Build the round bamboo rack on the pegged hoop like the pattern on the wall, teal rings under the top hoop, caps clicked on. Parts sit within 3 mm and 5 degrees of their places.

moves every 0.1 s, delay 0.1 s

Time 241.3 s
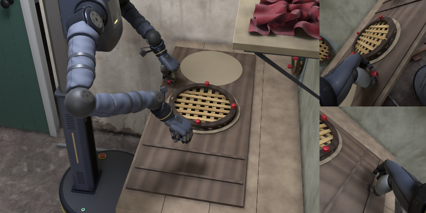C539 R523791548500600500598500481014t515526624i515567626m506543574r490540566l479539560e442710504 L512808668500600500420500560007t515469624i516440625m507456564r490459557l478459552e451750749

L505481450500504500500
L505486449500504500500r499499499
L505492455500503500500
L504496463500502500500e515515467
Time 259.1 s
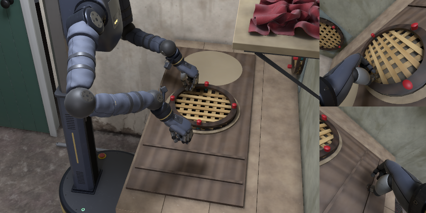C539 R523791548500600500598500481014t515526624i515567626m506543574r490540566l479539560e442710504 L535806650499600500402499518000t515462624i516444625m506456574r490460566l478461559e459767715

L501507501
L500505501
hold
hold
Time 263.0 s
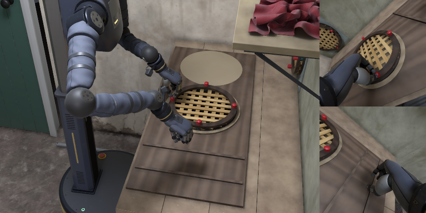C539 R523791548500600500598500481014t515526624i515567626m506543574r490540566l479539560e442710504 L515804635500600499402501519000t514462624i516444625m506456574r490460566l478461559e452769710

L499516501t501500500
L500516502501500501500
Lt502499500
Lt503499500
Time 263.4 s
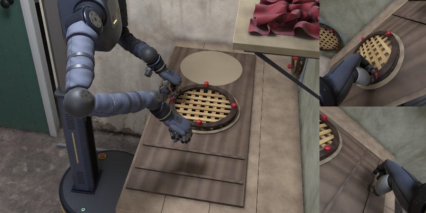C539 R522791548500600500598500481014t515526624i515567626m506543574r490540566l479539560e442710504 L515805634501600499402502519000t513463624i516444625m506456574r490460566l478461559e452769710

L499511502t503498500i500501500
L499506502
L500499502t503498500
L500492502i500502500
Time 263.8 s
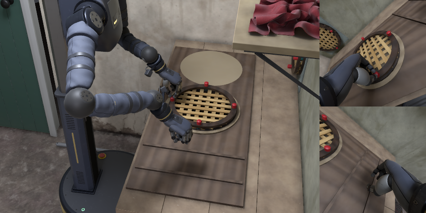C539 R523792548500600500598500481014t515526624i515567626m506543574r490540566l479539560e442710504 L515804635501600499402501519000t514463624i516443626m506456574r490460566l478461559e452769710

L500488501
L500488500t500499500i500501500
L500493500t499500500
Lt498501500i500499500
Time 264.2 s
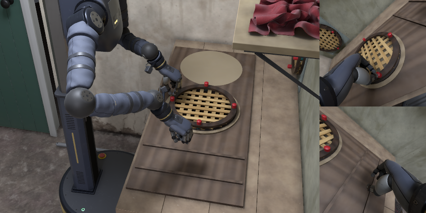C539 R523791548500600500598500481014t515526624i515567626m506543574r490540566l479539560e442710504 L515800635500600500402500520000t516461624i516445626m506456574r490460566l478461559e452769709

hold
hold
L504500494
L509500486
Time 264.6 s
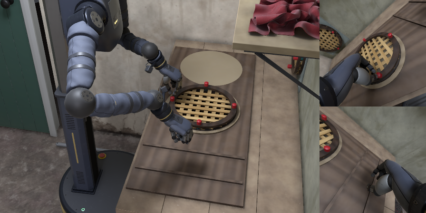C539 R523791548500600500598500481014t515526624i515567626m506543574r490540566l479539560e442710504 L516800634500600500402500519000t515462624i516444626m506456574r490460566l478461559e453769708

L517500474
L524500464
L528499458e528499459
L529499457e532495460
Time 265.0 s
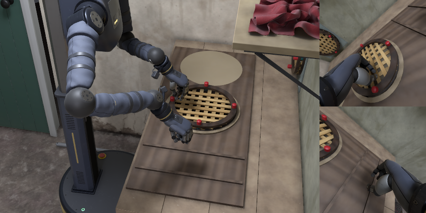C539 R523791548500600500598500481014t515526624i515567626m506543574r490540566l479539560e442710504 L525800620500600500402500520000t515462624i516444626m506456574r490460566l478461559e462770694

L529499456e541490465
L528499457e550485472
L527500460e552480476
L525502465e547478479
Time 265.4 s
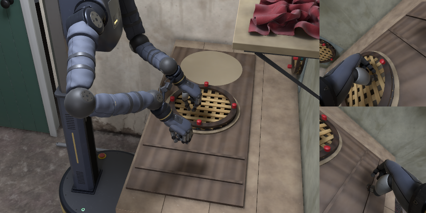C539 R523792548500600500598500481014t515526624i515567626m506543574r490540566l479539560e442710504 L538800601500600500402500519000t515462624i516444626m506456574r490460566l478461559e483763680

L517506476e533481486
L509510487e520488494
L502511495e511494499
L500511500e506497502
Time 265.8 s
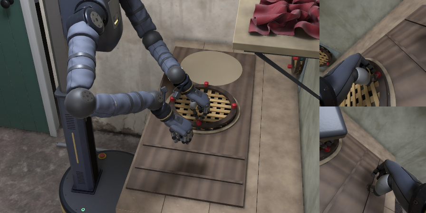C539 R523792548500600500598500481014t515526624i515567626m506543574r490540566l479539560e442710504 L543803594500600500402500519000t515462624i516444626m506456574r490460566l478461559e493757676

L500512501e504498503
L499515502e503499502
L499516502t501499500e503499502
L499516503e503500502
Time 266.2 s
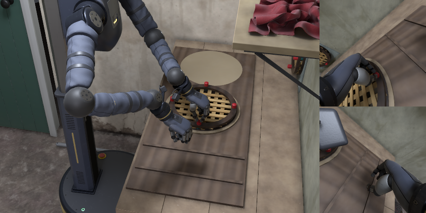C539 R522791548501600500598500481014t515526624i515567626m506543574r490540566l479539560e442710504 L543805593501600499402501520000t514463624i516444625m506456574r490460566l478461559e496756677

L500516504e501501502
Lt502498500e499502502
L499512503
L500507503e505498503
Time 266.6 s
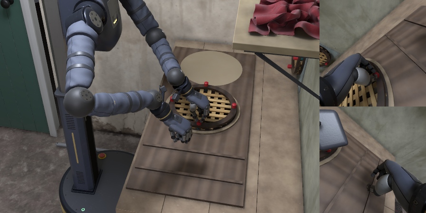C539 R522791548500600500598500481014t515526624i515567626m506543574r490540566l479539560e442710504 L543805593501600499402501520000t514463624i516444626m506456574r490460566l478461559e497755677

L500499503t502498500i500501500e512493505
L501492503e514491505
L501488502e512491503
L499488501t500499500e510492502
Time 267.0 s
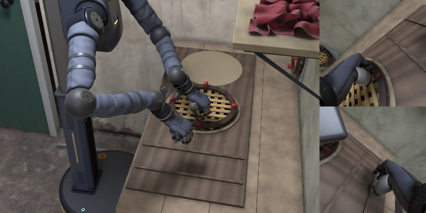C539 R523792548500600500598500481014t515526624i515567626m506543574r490540566l479539560e442710504 L543802594500600500402500519000t516461624i516444626m506456574r490460566l478461559e502752679

L499493500t499501500
L500498500
hold
hold
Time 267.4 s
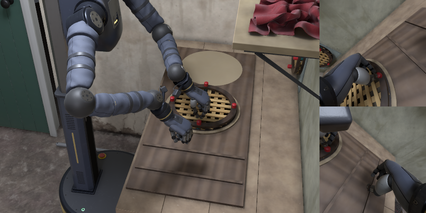C539 R523791548500600500598500481014t515526624i515567626m506543574r490540566l479539560e442710504 L543800594500600500402500519000t515462624i516445626m506456574r490460566l478461559e503751679

L506500505
L513499510
L525499518
L536500524
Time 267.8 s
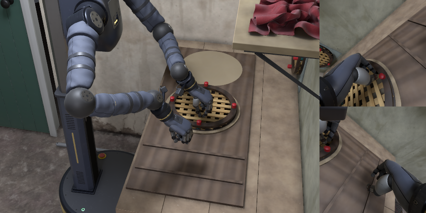C539 R523791548500600500598500481014t515526624i515567626m506543574r490540566l479539560e442710504 L549800598500600500402500520000t515462624i516445626m506456574r490460566l478461559e505750683

L542500528
L543500530e515489519
L544499530e515488518
L543499530e513489515
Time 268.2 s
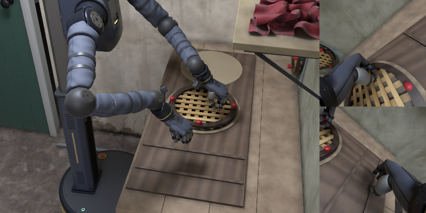C539 R523792548500600500598500481014t515526624i515567626m506543574r490540566l479539560e442710504 L568800611500600500402500519000t515462624i516445626m506456574r490460566l478461559e511746691

L540500527e511490512
L536502524
L525506517
L513509510
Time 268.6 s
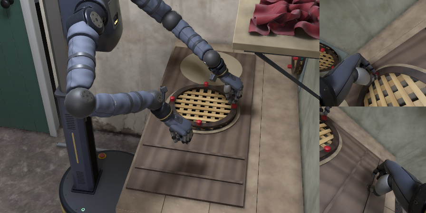C539 R523791548500600500598500481014t515526624i515567626m506543574r490540566l479539560e442710504 L583801622500600500402500519000t515462624i516445626m506456574r490460566l478461559e515742694

L504512504
L500513501
L498512499
L498514501i500499500
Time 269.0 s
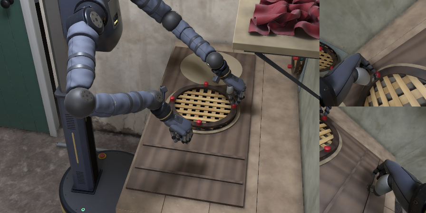C539 R523791548500600500598500481014t515526624i515567626m506543574r490540566l479539560e442710504 L584804622501600499402501520000t514462624i516445625m506456574r490460566l478461559e514743693

L498516501
L498517502t501500500
hold
hold
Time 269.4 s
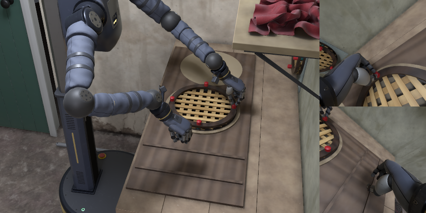C539 R522791548501600500598499481014t515526624i515567626m506543574r490540566l479539560e442710504 L584805622501600499402502520000t514462624i516444625m506456574r490460566l478461559e514743693

L499512502t502495499i501505499m500500499r500500499
L499507502t502493498i501507498m500500497r500500497l501499498
L499500502
L499492502m500500497r500500497l501500497
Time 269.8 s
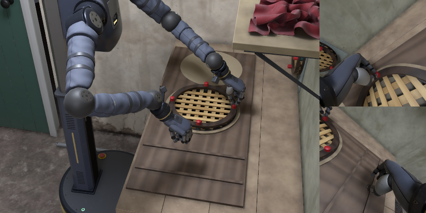C539 R523792548500600500598500481014t515526624i515567626m506543574r490540566l479539560e442710504 L584804622500600499402500520000t515460623i516445625m506456572r490460564l479460558e514743694

L500488501m500500497r500500497l500500498
L500488500t500503502i500497501m500500502r500500502l500500502
L499493500t500503501m500500502r500499503l500500502
Lt500503501
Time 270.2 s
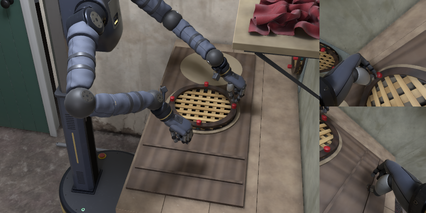C539 R523791548500600500598500481014t515526624i515567626m506543574r490540566l479539560e442710504 L584800623500600500402500520000t515461624i517445625m506456572r490460564l479460558e515742695

Lm500500502r500500502l500500501
Lm500500502r500500501
L499500501l500500501
L495499507
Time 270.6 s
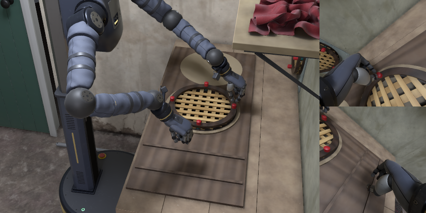C539 R523791548500600500598500481014t515526624i515567626m506543574r490540566l479539560e442710504 L584800623500600500402500520000t515462624i517444626m506456574r490460566l479460559e515742695

L490500514e498501518
L484500526
L477500536
L472500542
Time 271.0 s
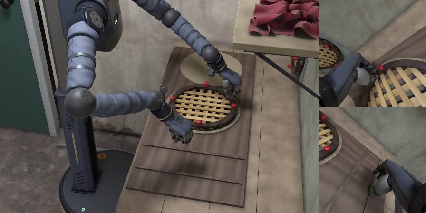C539 R523792548500600500598500481014t515526624i515567626m506543574r490540566l479539560e442710504 L577800633500600500402500519000t515462624i517444626m506456574r490460566l479460559e512744708

L471499543
L470499544
L471500543e480495547
L473501540e481492542
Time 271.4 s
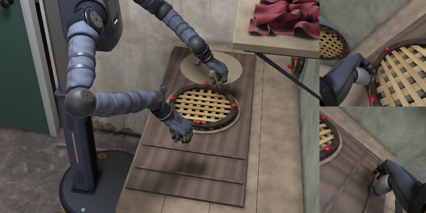C539 R523792548500600500598500481014t515526624i515567626m506543574r490540566l479539560e442710504 L564799652501600500402501519000t515462624i517444626m506456574r490460566l479460559e502744729

L476503535e481492535
L483507525
L491510514
L496512505
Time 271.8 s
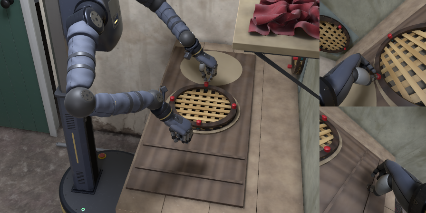C539 R523791548500600500598500481014t515526624i515567626m506543574r490540566l479539560e442710504 L556802663500600499402500520000t515462624i517444626m506456574r490460566l479460559e495742740

L499513501
L500513499
L498514500
L497515501501500501500
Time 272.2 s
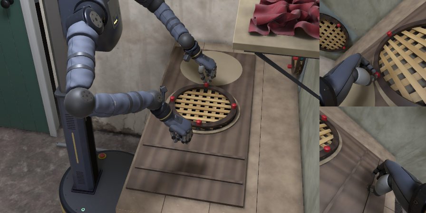C539 R522791548500600500598500481014t515526624i515567626m506543574r490540566l479539560e442710504 L556804663501600499402501520000t514463624i516444625m506456574r490460566l479460559e495743739

L498517502t501499500i499500500
Lt501499500
L498515502t502498500
L498512502
L498507502t502496499i501503499
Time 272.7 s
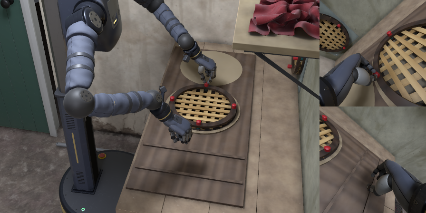C539 R522791548500600500598500481014t515526624i515567626m506543574r490540566l479539560e442710504 L556805663502600499402502520000t514463624i516444625m506456574r490460566l479460559e495743739

L499499502t502493498i501507498m500500498r500500498l500500499
L499492501m500500497r500500497l500500497
L500488500m500500497
L500488500t500503501i500497501m500500502r500500501l500500501
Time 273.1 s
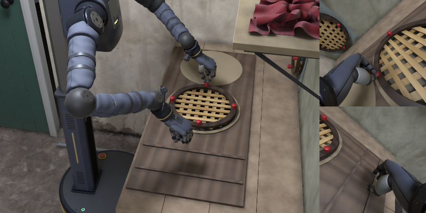C539 R523792548500600500598500481014t515526624i515567626m506543574r490540566l479539560e442710504 L556803663500600500402500520000t515459623i517447625m506456572r490460565l478460558e495743740

L500493500m500500502l501501502
Lm500500502
Lm500500501r500500501l500500501
Ll500500501
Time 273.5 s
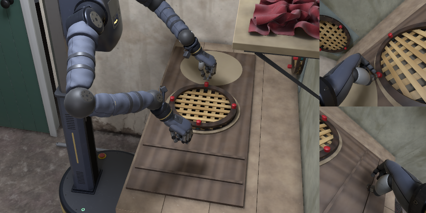C539 R523791548500600500598500481014t515526624i515567626m506543574r490540566l479539560e442710504 L556800663500600500402500520000t515461624i517444626m506456574r490460566l479461559e495742740

Lt500505500i499496500
L499498502t500513500i499487500
L499495505t500515500i499485500
L500493514e499489513
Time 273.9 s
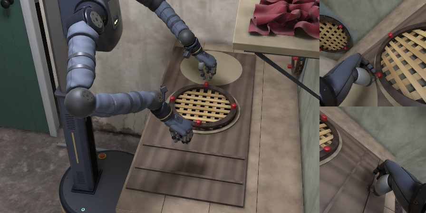C539 R523791548500600500598500481014t515526624i515567626m506543574r490540566l479539560e442710504 L555799664500600500402500520007t515469624i516437626m506456574r490460566l479461560e495741741

L501491525t500506500
L501489537
L501489546
L501488550
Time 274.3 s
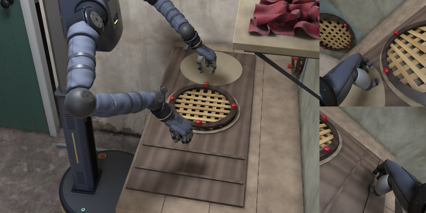C539 R523792548500600500598500481014t515526624i515567626m506543574r490540566l479539560e442710504 L556795676500600500402500519020t515477624i515429626m506456574r490460566l479461560e491732753

L501488551
L500489551
L501489550
L501490546
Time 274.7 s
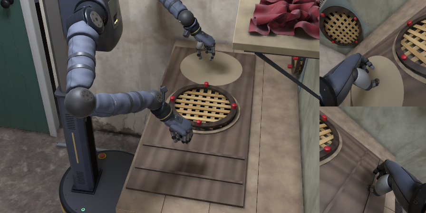C539 R523791548500600500598500481014t515526624i515567626m506543574r490540566l479539560e442710504 L556790698500600500402500520020t515478624i515429626m506456574r490460566l479461560e482717766

L501492539
L501494528
L500496517
L500499508
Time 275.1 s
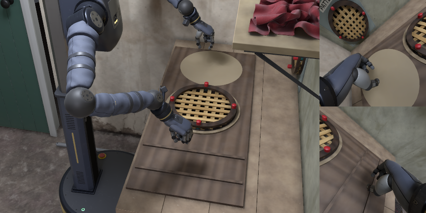C539 R523791548500600500598500481014t515526624i515567626m506543574r490540566l479539560e442710504 L556787713500600500402500520020t515478624i515429626m506456574r490460566l479461560e478708771

L500500502
hold
hold
hold
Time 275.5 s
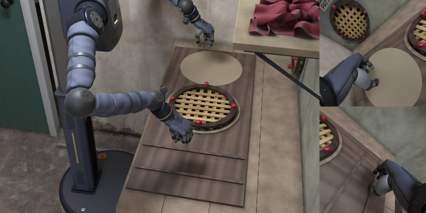C539 R523791548500600500598500481014t515526624i515567626m506543574r490540566l479539560e442710504 L556787715500600500402500519020t515478624i515429626m506456574r490460566l479461560e477708771

hold
hold
hold
hold
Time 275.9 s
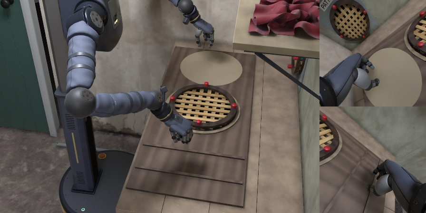C539 R523791548500600500598500481014t515526624i515567626m506543574r490540566l479539560e442710504 L556787714500600500402500519020t515478624i515429626m506456574r490460566l479461560e477708771

hold
hold
hold
hold
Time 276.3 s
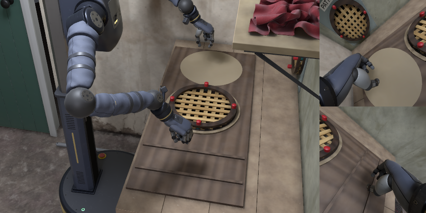C539 R523791548500600500598500481014t515526624i515567626m506543574r490540566l479539560e442710504 L556787714500600500402500519020t515478624i515429626m506456574r490460566l479461560e477708771

done
